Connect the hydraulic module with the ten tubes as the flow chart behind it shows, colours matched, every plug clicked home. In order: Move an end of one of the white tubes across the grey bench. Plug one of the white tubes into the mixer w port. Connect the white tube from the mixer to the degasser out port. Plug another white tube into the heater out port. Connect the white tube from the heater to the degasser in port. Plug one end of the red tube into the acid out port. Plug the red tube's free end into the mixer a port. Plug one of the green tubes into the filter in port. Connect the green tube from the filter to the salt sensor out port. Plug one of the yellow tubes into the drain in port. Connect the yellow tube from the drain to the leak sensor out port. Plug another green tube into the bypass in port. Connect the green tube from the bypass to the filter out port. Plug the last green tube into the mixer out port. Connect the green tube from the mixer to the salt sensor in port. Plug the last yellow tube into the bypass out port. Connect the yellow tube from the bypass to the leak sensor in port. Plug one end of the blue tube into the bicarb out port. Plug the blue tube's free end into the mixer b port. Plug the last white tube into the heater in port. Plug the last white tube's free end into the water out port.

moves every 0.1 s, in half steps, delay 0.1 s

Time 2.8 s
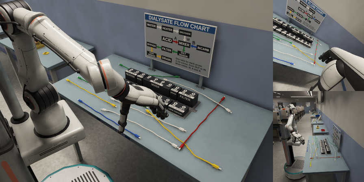C535 R497642410500600500582500557136t521485675i530648677m506649678r482650673l460647646e393550447

hold
Ri499500500m500497500
Ri497500500m500473498r500485502l500497502
Ri494500500m501438479r501441491l502469509
Ri493500499m502423446r502416458l509424494
Rm503445439r503430424l510414454
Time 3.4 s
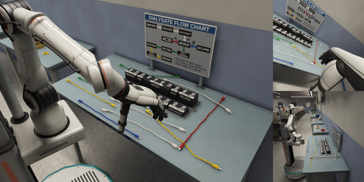C535 R497642410500600500582500557127t521485675i527648677m506617674r482626674l461638650e393550447

Rm502477457r501468434l507445436
Rr501494466l501486451
Rm500498491r501500492l500501478
Rm500500493r501500497l501501492
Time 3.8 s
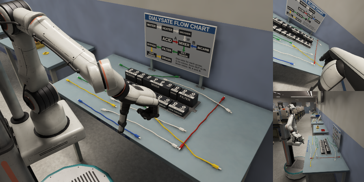C535 R497641410500600500582500557097t521484675i522643678m509562612r485557597l469554594e393550447

Rm500500495l501501496 B500498500
Rl501501498 B500492500
R500500500 B499483500
B499474500
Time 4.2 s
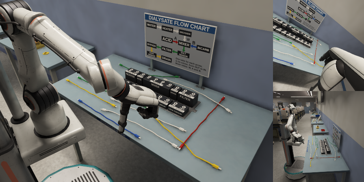C535 R497641410500600500582500557097t521484675i522643678m509562606r486557594l470556585e394550446

B498465500
B498458499
B498452499
B498447499
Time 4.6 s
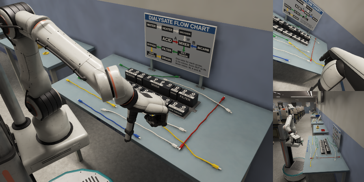C535 R505641397500600499582500557097t521484675i522643678m509562606r486557594l470556585e401550434

B497441500
B497436500
B497433499
B497430499
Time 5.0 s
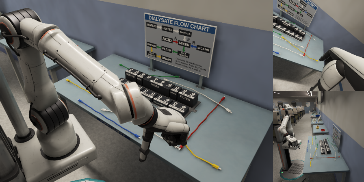C535 R518642376500600500582500557097t521484675i522643678m509562606r486557594l470556585e415550413

B497431499
B497430500
B497430499
B497432499
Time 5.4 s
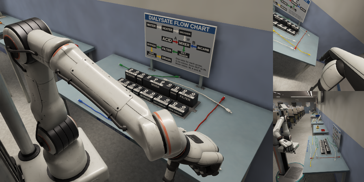C535 R534642350500600500583500556097t521484675i522643678m509562606r486557594l470556585e431550387

B497437499
B497441500
B497446500
B498451500
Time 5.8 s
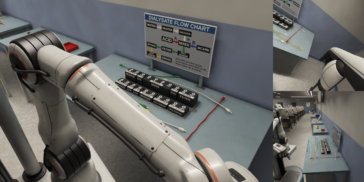C535 R549642325500600500583500556097t521484675i522643678m509562606r486557594l470556585e446550363

B498457499
B499464499
B499473500
B499482500
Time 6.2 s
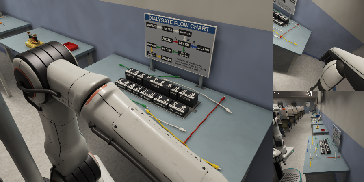C535 R559642309500600500583500556097t521484675i522643678m509562606r486557594l470556585e456550346

B499490500
hold
hold
hold
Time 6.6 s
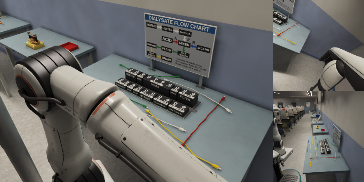C535 R562642304500600500583500556097t521484675i522643678m509562606r486557594l470556585e459550342

hold
hold
R500508502e500508500
R498522502e500524500
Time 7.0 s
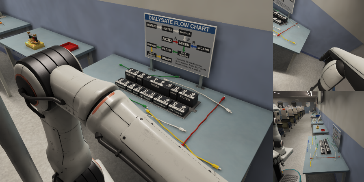C535 R562642304500600500583500556097t521484675i522643678m509562605r486557594l470556585e459550342

R498540502e500538500
R500548500e502542498
R500548500e502542498
R500542500e500540500
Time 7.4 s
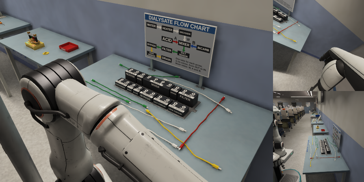C535 R562651305500600500583500556097t521484675i522643678m509562605r486557594l470556585e459557342

R498540502e500540500
R498532502e498540502
R500518500e496532502
R500504500
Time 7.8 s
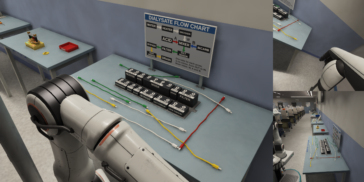C535 R562659305500600500583500556097t521484675i522643678m509562606r486557594l470556585e459566342

hold
hold
hold
R507502528t500501500i500501500
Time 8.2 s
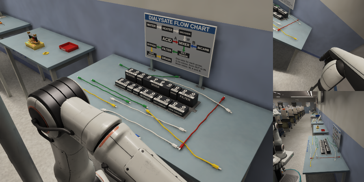C535 R562659305500600500583500556097t521484675i522643678m509562605r486557594l470556585e459568342

R518506559502500502500t500506501i500495500
R532510591502500504500t500512501i500490500
R539514613502500504500t500515501i500488500
R541514625502500502500t500513501i500489500
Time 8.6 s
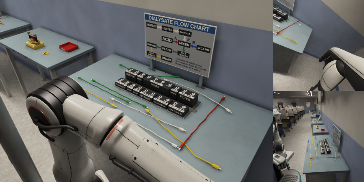C535 R567661319497600501583502556083t522494676i522635678m509562605r486557594l470556585e458568343

R541514625504500502500t500513500i500488500
R541514625t500512500i500489500
R541516625504502500500t500511500i500489500
R539516627504502500500t500511500i500489495
